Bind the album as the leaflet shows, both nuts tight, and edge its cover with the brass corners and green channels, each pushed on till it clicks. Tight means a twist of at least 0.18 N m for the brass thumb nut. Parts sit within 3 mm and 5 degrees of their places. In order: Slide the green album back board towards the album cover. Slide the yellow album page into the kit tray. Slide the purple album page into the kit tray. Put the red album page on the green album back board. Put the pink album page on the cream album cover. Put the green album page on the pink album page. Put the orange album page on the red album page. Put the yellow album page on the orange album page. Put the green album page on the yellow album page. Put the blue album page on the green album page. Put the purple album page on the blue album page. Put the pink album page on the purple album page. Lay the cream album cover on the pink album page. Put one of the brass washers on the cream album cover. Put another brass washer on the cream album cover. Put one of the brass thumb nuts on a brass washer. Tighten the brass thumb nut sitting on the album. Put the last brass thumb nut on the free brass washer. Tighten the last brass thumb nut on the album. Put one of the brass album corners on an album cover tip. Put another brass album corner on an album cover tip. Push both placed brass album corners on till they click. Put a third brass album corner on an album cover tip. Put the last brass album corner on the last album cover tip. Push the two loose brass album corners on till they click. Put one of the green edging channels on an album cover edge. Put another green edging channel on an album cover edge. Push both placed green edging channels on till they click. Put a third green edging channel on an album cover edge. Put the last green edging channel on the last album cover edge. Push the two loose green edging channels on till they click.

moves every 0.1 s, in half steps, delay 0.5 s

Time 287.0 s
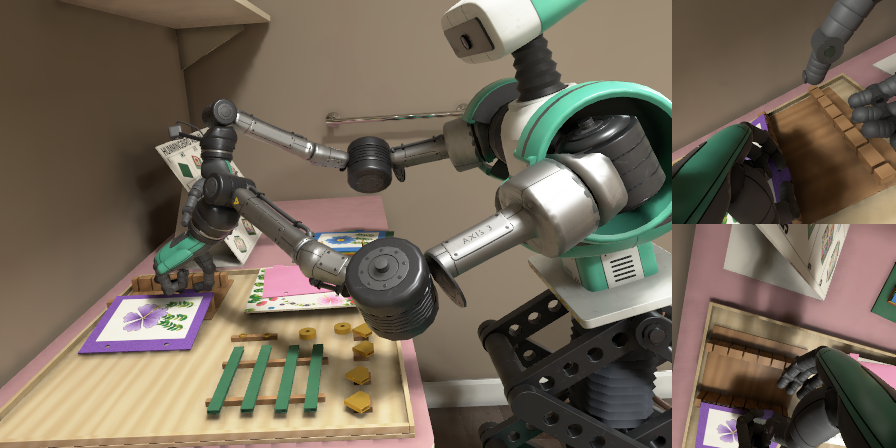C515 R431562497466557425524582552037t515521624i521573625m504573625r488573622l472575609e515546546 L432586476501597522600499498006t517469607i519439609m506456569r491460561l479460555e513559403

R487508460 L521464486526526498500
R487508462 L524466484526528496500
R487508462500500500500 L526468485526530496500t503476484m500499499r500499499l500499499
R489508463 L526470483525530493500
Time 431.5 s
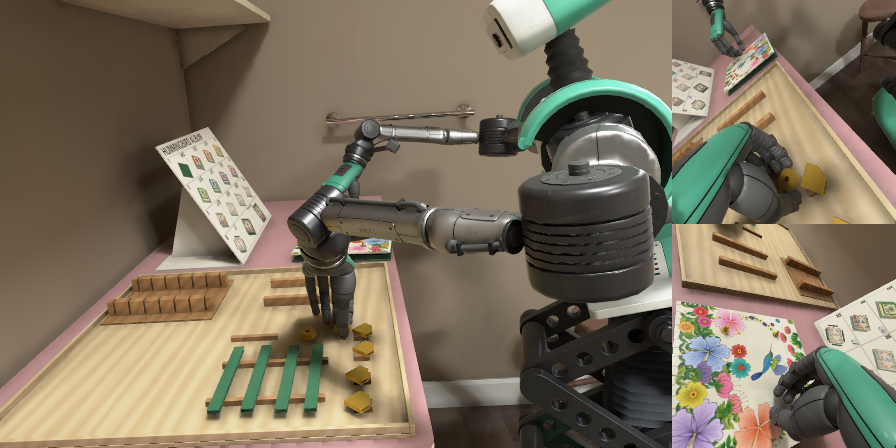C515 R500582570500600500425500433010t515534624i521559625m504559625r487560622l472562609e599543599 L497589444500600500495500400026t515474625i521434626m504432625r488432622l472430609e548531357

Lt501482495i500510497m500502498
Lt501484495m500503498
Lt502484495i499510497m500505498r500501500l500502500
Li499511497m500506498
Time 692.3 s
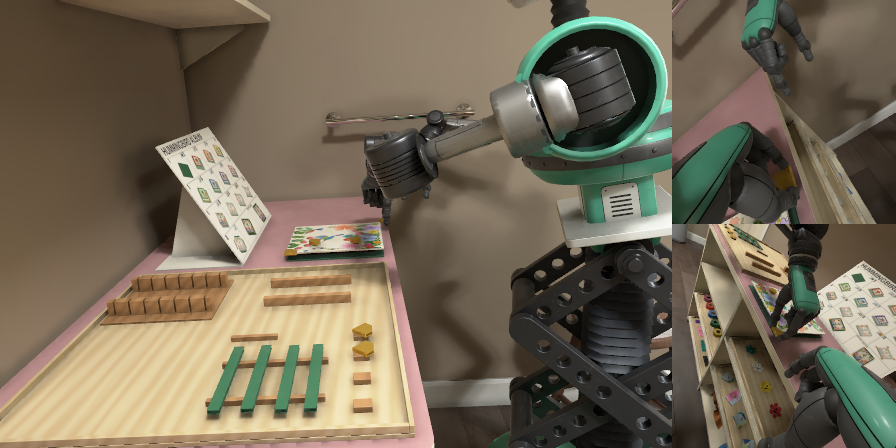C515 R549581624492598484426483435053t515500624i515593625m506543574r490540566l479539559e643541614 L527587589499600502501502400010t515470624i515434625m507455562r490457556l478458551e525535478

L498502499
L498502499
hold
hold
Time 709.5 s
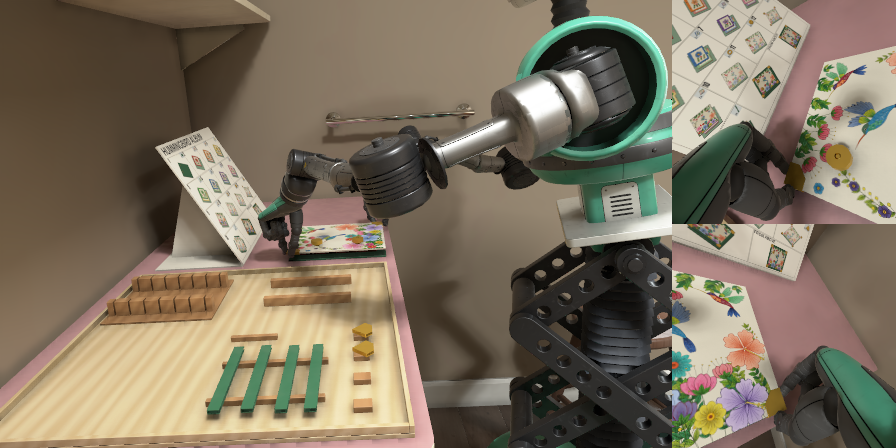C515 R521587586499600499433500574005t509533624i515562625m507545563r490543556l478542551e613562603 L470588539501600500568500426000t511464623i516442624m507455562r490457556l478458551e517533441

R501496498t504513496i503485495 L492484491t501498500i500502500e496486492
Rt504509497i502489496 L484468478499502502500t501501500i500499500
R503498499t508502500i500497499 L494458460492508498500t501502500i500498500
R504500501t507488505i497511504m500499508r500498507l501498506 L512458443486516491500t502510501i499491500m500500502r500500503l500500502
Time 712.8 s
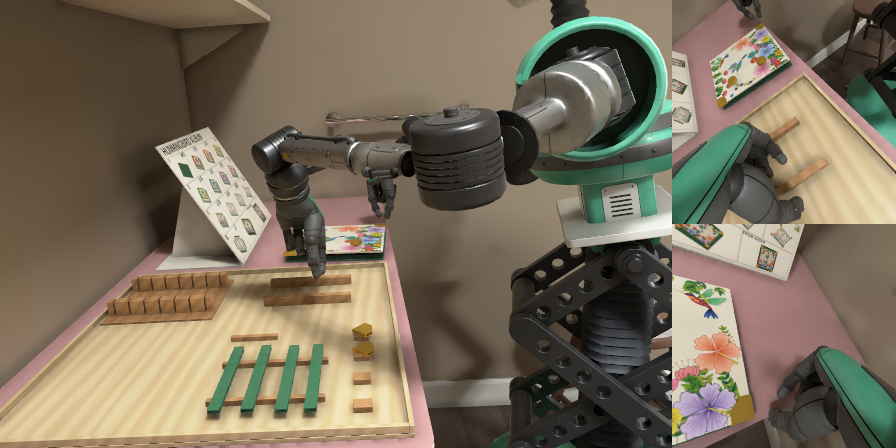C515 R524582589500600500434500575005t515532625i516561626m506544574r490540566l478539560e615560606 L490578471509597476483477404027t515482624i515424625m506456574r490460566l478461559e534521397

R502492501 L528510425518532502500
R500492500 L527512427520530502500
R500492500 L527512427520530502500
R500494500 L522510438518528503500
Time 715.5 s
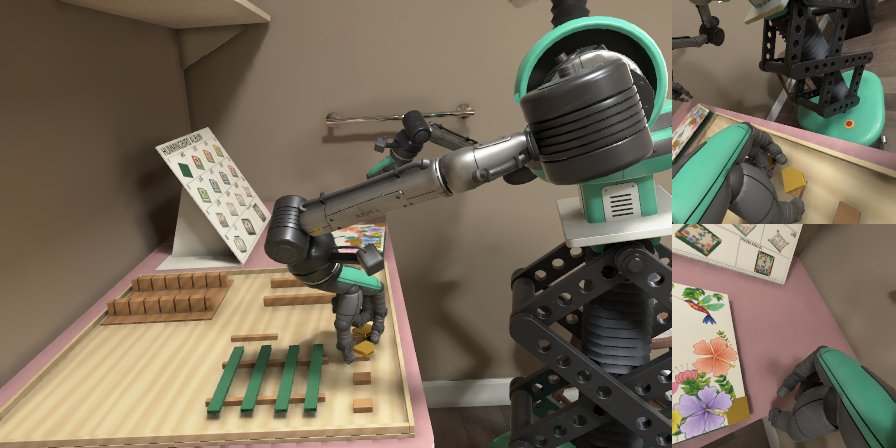C515 R524579589500600500434500575005t515532625i516561626m506544574r490540566l478539560e613560606 L504590427501600503437503422028t515484624i515424625m506456574r490460566l478461559e557513380

Lt501497501
hold
Lt501497500
L502500501
L501500503
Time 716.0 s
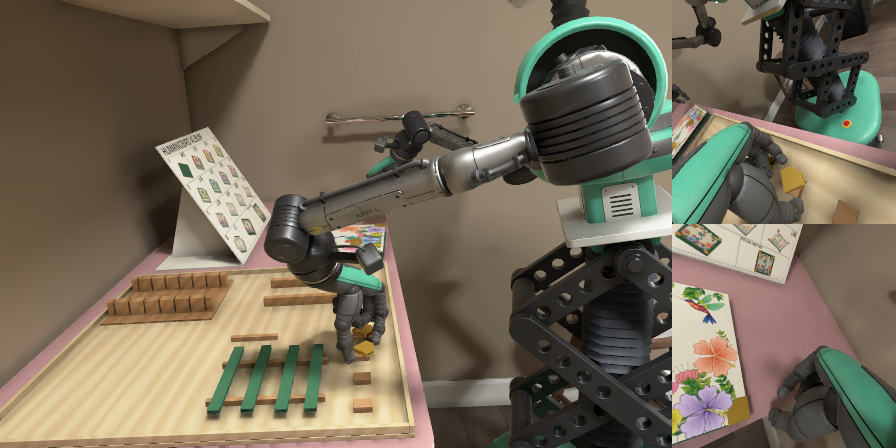C515 R524579589500600500434500575005t515532625i516561626m506544574r490540566l478539560e613560606 L504590427502600502435503424028t514483624i515424625m506456574r490460566l478461559e556513380

L501498503
Lt502497500
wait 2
Lt500498500i500505500
hold
Lt500499500i500505500
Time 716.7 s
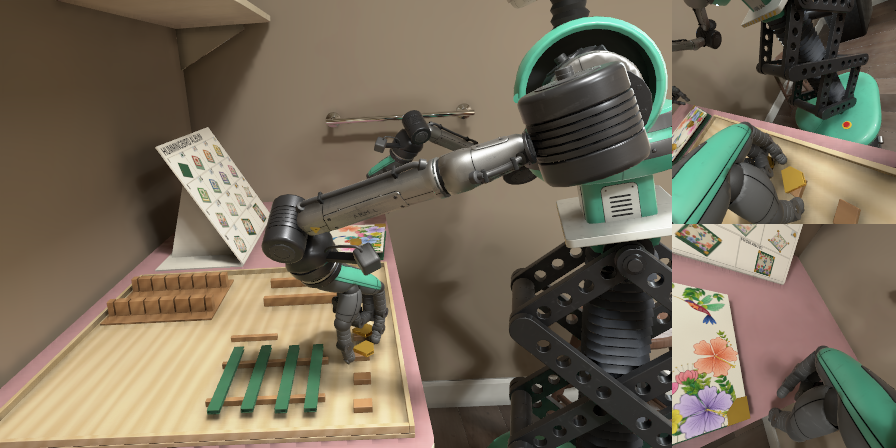C515 R524579589500600500434500575005t515532625i516561626m506544574r490540566l478539560e613560606 L504589427502600502435503424028t515483625i515424625m506456574r490460566l478461559e556513380

Li500505500
Li500505500
Li500506500
Li500506500
Li500506500
Li500506500
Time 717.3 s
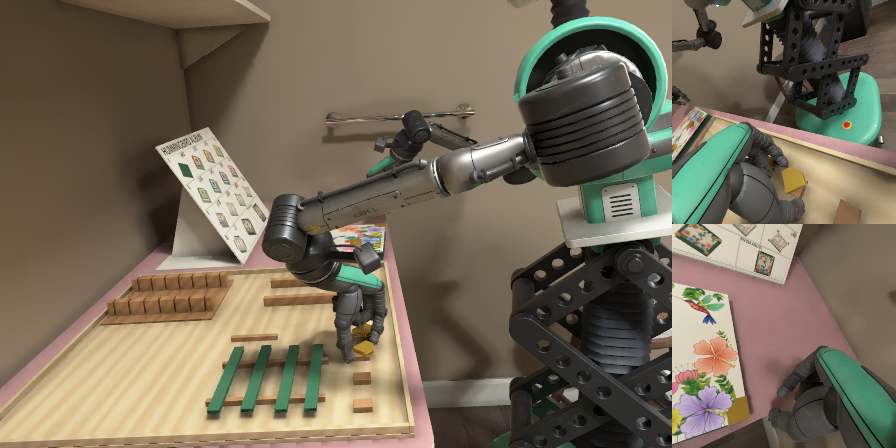C515 R524579589500600500434500575005t515532625i516561626m506544574r490540566l478539560e613560606 L504589427502600503435503424026t515484625i515430626m506456574r490460566l478461559e556513380

Li500506500
Li500506500
Li501506500
Li501507500
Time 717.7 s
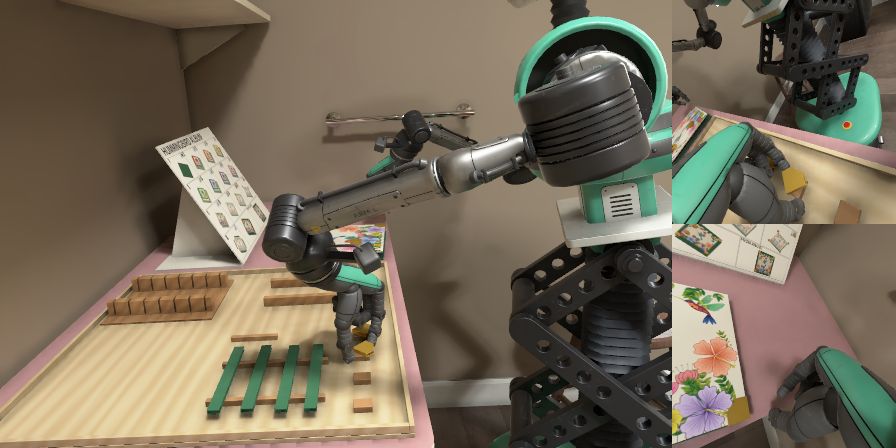C515 R524579589500600500434500575005t515532625i516561626m506544574r490540566l478539560e613560606 L504589427502600503435503424023t515484625i515436626m506456574r490460566l478461559e556513380

Lt500495499i501505499
Lt501485498i502511496m500500499r500500499l501500499
Lt502475495i504519491m500500497r500500497l501500497
Lt503469492i505524487
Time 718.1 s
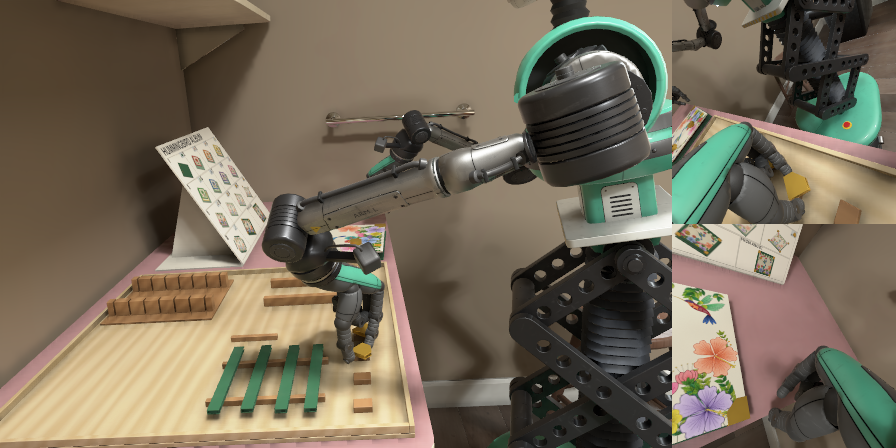C515 R524579589500600500434500575005t515532625i516561626m506544574r490540566l478539560e613560606 L504589427502600503435503424019t515484625i516443626m506456574r490460566l478461559e556513380

Li505523488m500500497r500500497
Lt503469492i505524489m500500497r500500497l500500498
Lm500500497l500500498
Li505525488m500500497r500500497l501499498
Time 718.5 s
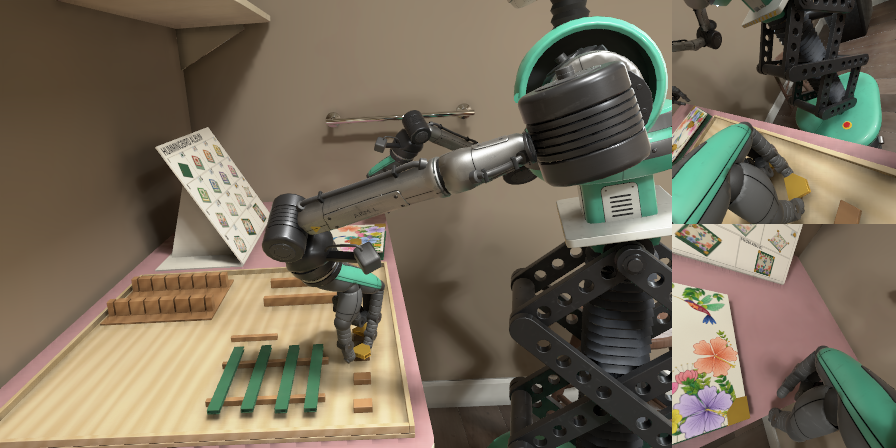C515 R524579589500600500434500575005t515532625i516561626m506544574r490540566l478539560e613560606 L504589427502600503435503424016t515483625i516446626m506456573r490460565l479461558e556513380

Lt504470492m500500497r500500497l501499498
hold
R496498499498498499500 L502488501m500500497r500499497l500500498
R489498494496494499500 L502468501
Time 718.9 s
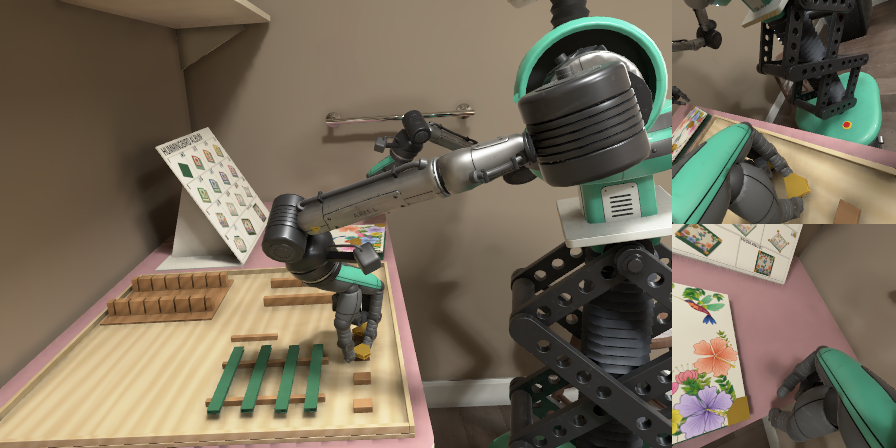C515 R524579589500600500434500575005t515532625i516561626m506544574r490540566l478539560e613560606 L504589427502600502435503424015t514482625i516446626m506456569r490460561l479460555e556513380

R486498491494490498500 L495452482m501500497l500499498
R484498491492488498500 L485450449
R484496491492490498500 L477458426499500497500m500499498r499499499l500499499
R482496490494490498500 L472468416495496496500
R482498490494490498500 L478478445488490492500
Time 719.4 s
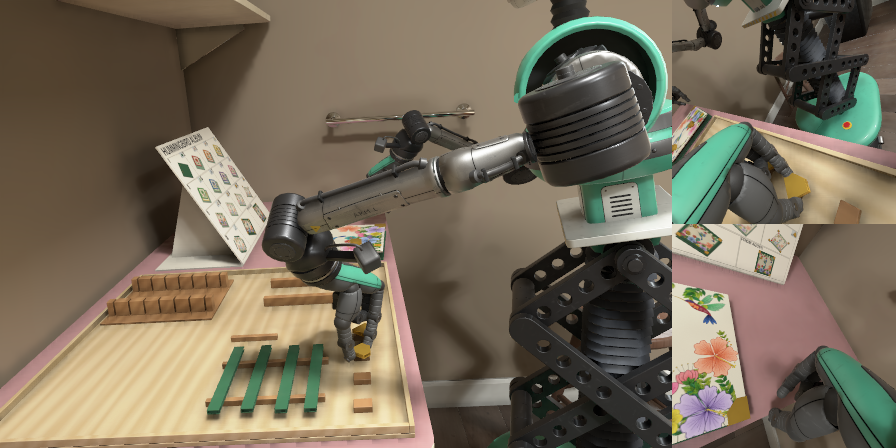C515 R523579589500600499433501574005t515532625i516561626m506544574r490540566l478539560e613560606 L504588427502600503435503424015t514482625i516446626m506456565r491460558l479460553e557512380

R483498493492490498500 L490488497480486485500r500498499
R485498493492490500500 L502496540472482481500
R483498493492490500500 L507498557472480481500
R483498493494488498500 L509498559472480483500
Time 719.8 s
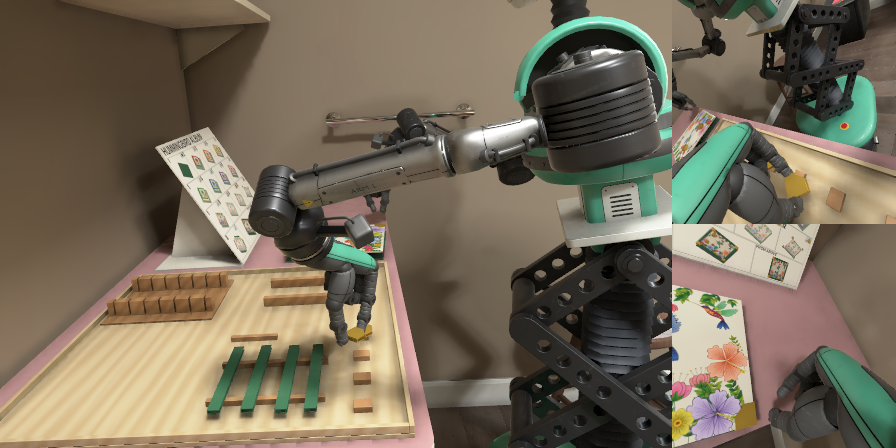C515 R520578586502600494427506569005t515532625i516561626m506544574r490540566l478539560e610560605 L500578416503600502435503424016t514482625i516446626m507455563r490459556l479458551e558510380

R482496490494488498500 L508500561471480487500
R484498491494490498500 L508500561470480488500e472508516
R484498491492490498500 L510498562471478491500
R484498491492490498500 L510498562471478493500
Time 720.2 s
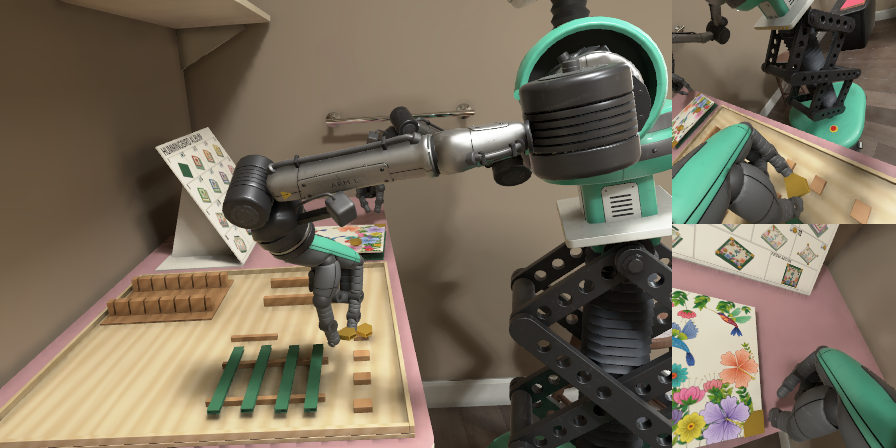C515 R517578585504599490423509563005t515532625i516561626m506544574r490540566l478539560e608560604 L499576414512599490443499418016t514482625i516446626m506455562r490457556l478458551e555512381

R484498491492490500500 L510500562470478495500
R484498491494490500500 L511498560471478499500t505470492
R483498493494490498500 L511498560472476502500
R484498491492490498500 L511500560472476504500
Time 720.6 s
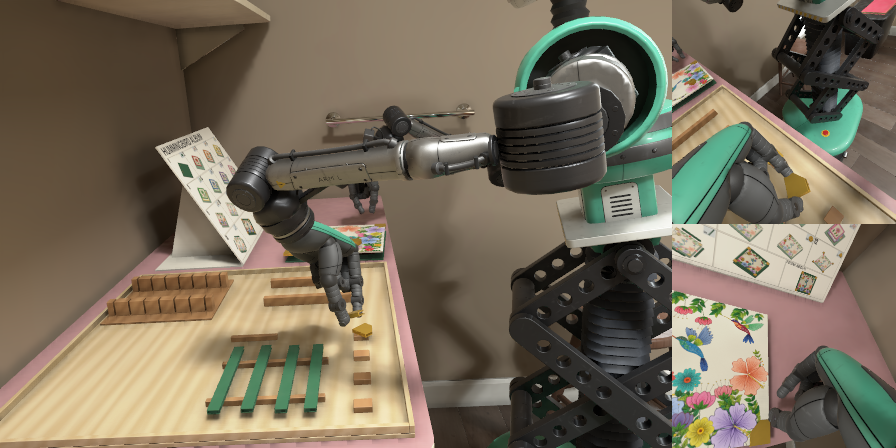C515 R513578583507599486418513556005t515532625i516561626m506544574r490540566l478539560e605560604 L501575427525593472455485412016t514482625i516446626m506455562r490457555l478458551e549516384

R482498490492490498500 L511500560472476504500
R482498492494490498500 L511498558473476506500
R483498493494490498500 L511498558474474509500
R484500491492490500500 L511500558475474513500
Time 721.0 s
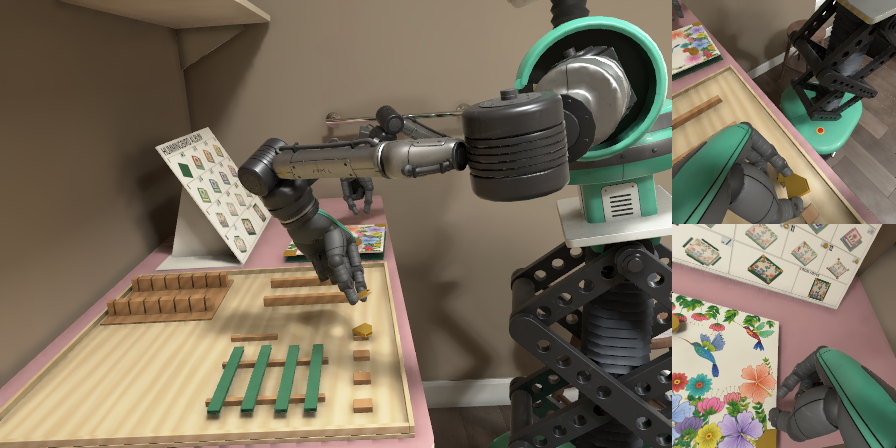C515 R509577580509598481414518548005t515532625i516561626m506544574r490540566l478539560e600560602 L504575441534582455471464411016t515482625i516446626m506455562r490457555l478458551e541519390

R484500491492490500500 L510500555477474514500
R483498493494490498500 L510500555478474516500
R484498491494488498500 L510500555480474517500
R484500491494488498500 L510500554481472519500e475498532
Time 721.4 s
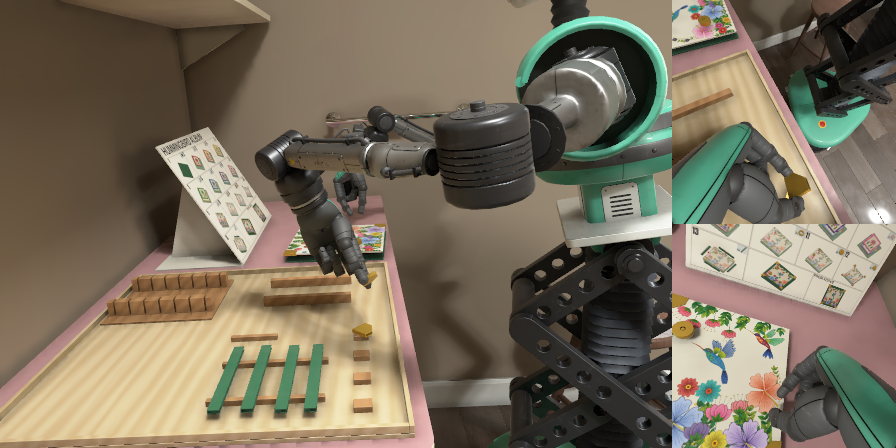C515 R505577578513596477411521540005t515532625i516561626m506544574r490540566l478539560e596559601 L507574453540573445488445417016t516482625i516446626m506455562r490457555l478458551e535521396

R482500490492490498500 L511500552485472520500
R482500490492490498500 L511500552487472521500
R484500491492490500500 L511500552486474523500
R484500491494490500500 L511500552488474524500
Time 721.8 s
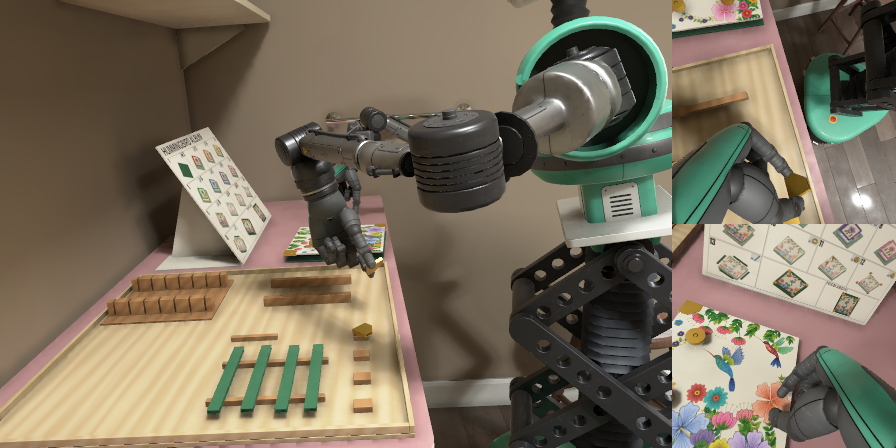C515 R502577576516595473408525532005t515532625i516561626m506544574r490540566l478539560e593559600 L509574465543568441510431428016t516482625i516446626m506455562r490457555l478458551e529523403

R484502491494490498500 L511500552492472525500
R483502493494490498500 L511502552494472525500
R484500491492490498500 L512502550496474526500
R482500490492490498500 L510502547499474525500
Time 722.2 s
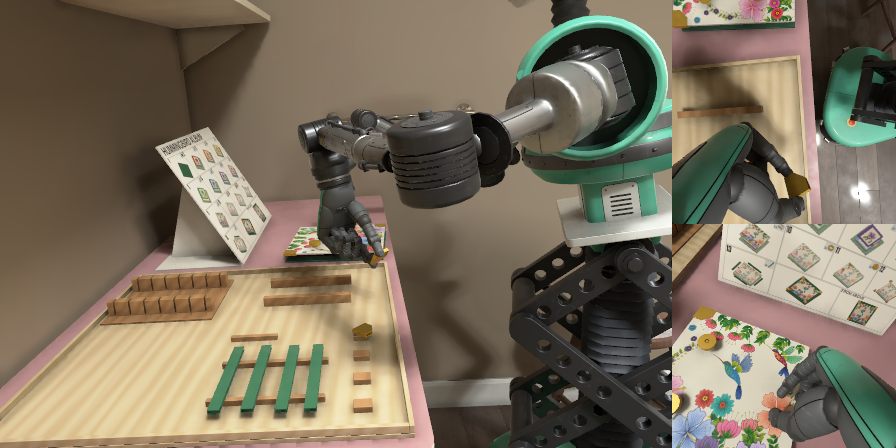C515 R498577574520593470407528523005t515532625i516561626m506544574r490540566l478539560e589558598 L511574477545568442535427441016t516482625i516446626m506455562r490457555l478458551e525523410

R482500490494490498500 L510502547500474525500
R482502490494490500500 L512502548502474528500e484498539
R484502491492490500500 L512502548504474528500
R483502493492490498500 L512502548506474527500e487494540
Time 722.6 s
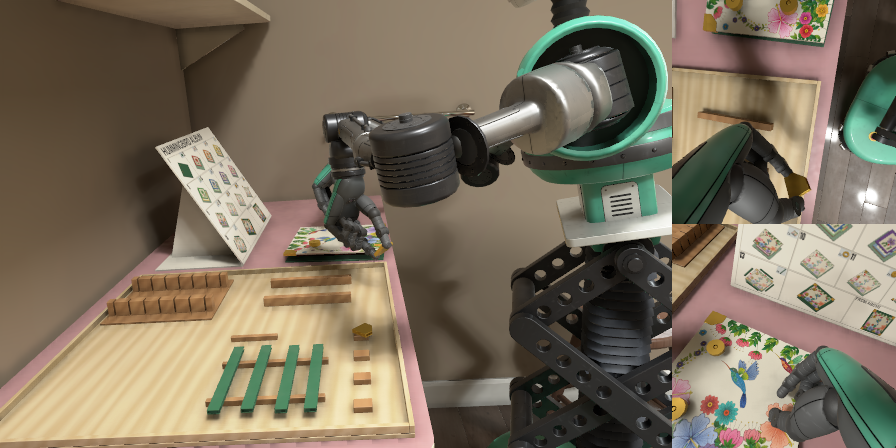C515 R495577572524591467406530514005t515532625i516561626m506544574r490540566l478539560e585557596 L514575488543573447558433454016t516482625i516446626m506455562r490457555l478458551e521524418

R483500493494490498500 L512504548509474526500e487486540
R484502491494490498500 L513506546511476526500e488490538
R485504489494490498500 L513506546512476527500e489496541
R482502490494490498500 L513504546515478526500e491488543
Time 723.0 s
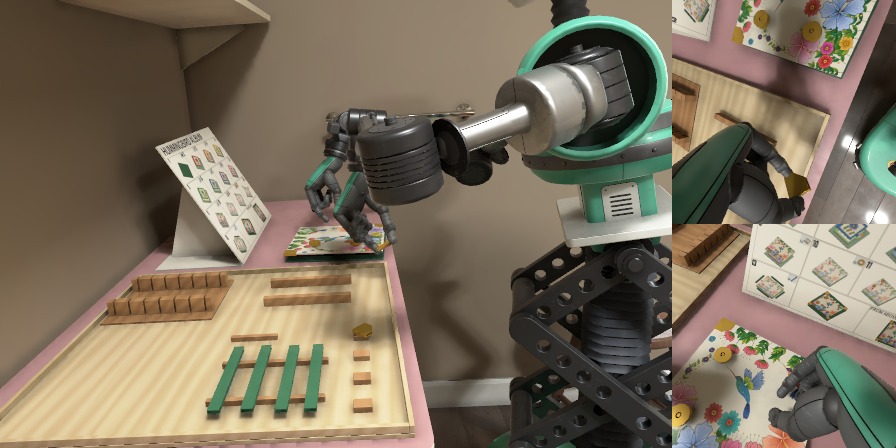C515 R491578569528589464405531505005t515532625i516561626m506544574r490540566l478539560e580556594 L516575499537582455578447467016t516482625i516446626m506455562r490457555l478458551e517525426

R482502492494490498500 L511506545515478526500e493488542
R482502492492490498500 L513508544517478524500e496502541
R484502491492490500500 L513508544522480524500
R484504491494490500500 L513508544522480524500t502470492
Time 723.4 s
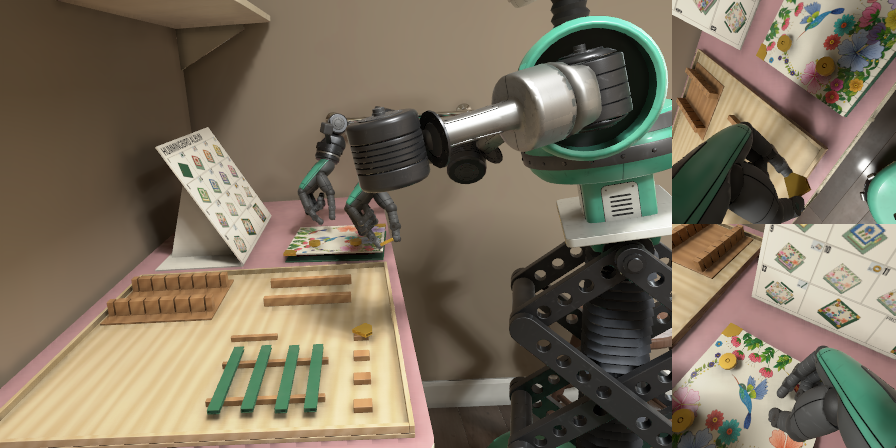C515 R488578568532587462406533496005t515532625i516561626m506544574r490540566l478539560e575553592 L518577509527591467592466480016t516482625i516446626m506455562r490457555l478458551e515523435

R482500490494490498500 L513506544522480524500e500498546
R482502490494490498500 L511522537519484521500e501492544
R484502491494490498500 L507542525512490514500e502508532
R487502494494494498500 L505544512506494506500e505520518
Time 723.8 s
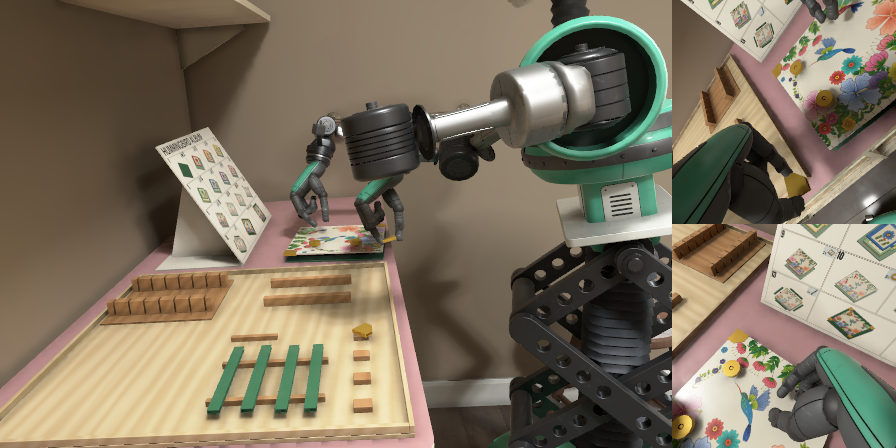C515 R484579566536585461407534488005t515532625i516561626m506544574r490540566l478539560e571550589 L520578518515597480598483491016t516482625i516446626m506455562r490457555l478458551e514522442

R493500496 L501524504
R498500499499500502500
R500500500 L498504499500500500500
hold
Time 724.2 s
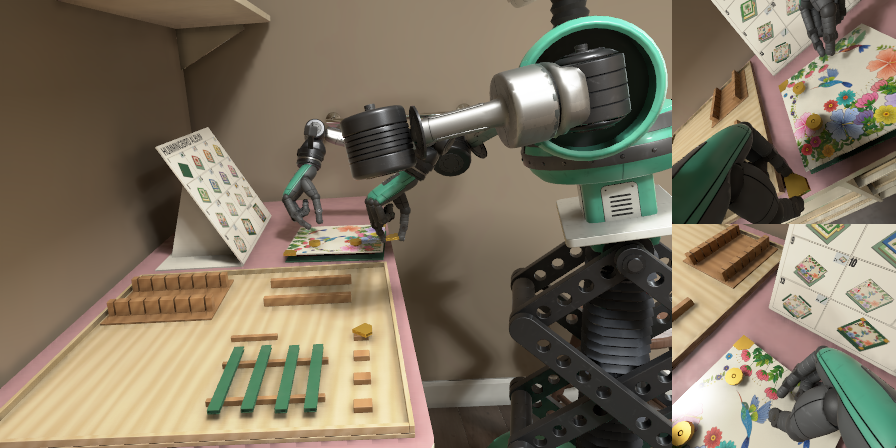C515 R481579563541582460409535478005t515532625i516561626m506544574r490540566l478539560e565545585 L522582529499600498600502504016t515482625i516446626m506455562r490457555l478458551e515524453

hold
hold
R497500501
hold
